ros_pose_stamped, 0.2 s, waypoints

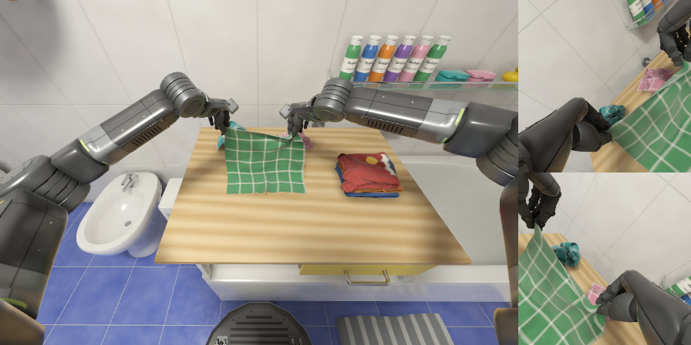R 622 -111 997, 17 5 -98, 95 27 18, 0, tips 14 40 126, 23 52 126, 3 52 127, -12 47 122, -27 49 110. L 626 115 1007, 17 -4 -98, -95 26 -18, 0, tips 13 -41 125, 22 -51 126, 4 -47 125, -13 -47 122, -28 -49 109. Base. Head 0 45. Camera 98 0 1373, 67 0 -74, 0 -100 0
right_pose: {position: {x: 0.6216, y: -0.1113, z: 0.9970}, orientation: {x: 0.601, y: 0.794, z: 0.071, w: 0.055}}
right_gripper: {position: 0.0000}
right_thumb: {thumb_x: 0.0142, thumb_y: 0.0401, thumb_z: 0.1261}
right_index: {index_x: 0.0231, index_y: 0.0517, index_z: 0.1261}
right_middle: {middle_x: 0.0035, middle_y: 0.0517, middle_z: 0.1265}
right_ring: {ring_x: -0.0123, ring_y: 0.0467, ring_z: 0.1218}
right_little: {little_x: -0.0272, little_y: 0.0488, little_z: 0.1096}
left_pose: {position: {x: 0.6260, y: 0.1146, z: 1.0066}, orientation: {x: -0.606, y: 0.791, z: -0.070, w: 0.055}}
left_gripper: {position: 0.0000}
left_thumb: {thumb_x: 0.0134, thumb_y: -0.0410, thumb_z: 0.1249}
left_index: {index_x: 0.0222, index_y: -0.0510, index_z: 0.1259}
left_middle: {middle_x: 0.0041, middle_y: -0.0474, middle_z: 0.1249}
left_ring: {ring_x: -0.0125, ring_y: -0.0468, ring_z: 0.1217}
left_little: {little_x: -0.0278, little_y: -0.0490, little_z: 0.1095}
base: {forward: 0.0000, left: 0.0000, turn_left: 0.000}
head: {pan: 0.002, tilt: 0.784}

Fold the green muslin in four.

right_pose: {position: {x: 0.6373, y: -0.1110, z: 0.9834}, orientation: {x: 0.601, y: 0.794, z: 0.072, w: 0.054}}
right_thumb: {thumb_x: 0.0164, thumb_y: 0.0585, thumb_z: 0.1201}
right_index: {index_x: 0.0204, index_y: 0.0401, index_z: 0.1221}
right_middle: {middle_x: 0.0042, middle_y: 0.0461, middle_z: 0.1239}
right_ring: {ring_x: -0.0121, ring_y: 0.0472, ring_z: 0.1218}
right_little: {little_x: -0.0271, little_y: 0.0488, little_z: 0.1096}
left_pose: {position: {x: 0.6423, y: 0.1148, z: 0.9933}, orientation: {x: -0.606, y: 0.790, z: -0.070, w: 0.055}}
left_thumb: {thumb_x: 0.0159, thumb_y: -0.0520, thumb_z: 0.1217}
left_index: {index_x: 0.0207, index_y: -0.0430, index_z: 0.1231}
left_middle: {middle_x: 0.0038, middle_y: -0.0467, middle_z: 0.1245}
left_ring: {ring_x: -0.0125, ring_y: -0.0470, ring_z: 0.1216}
left_little: {little_x: -0.0277, little_y: -0.0498, little_z: 0.1094}
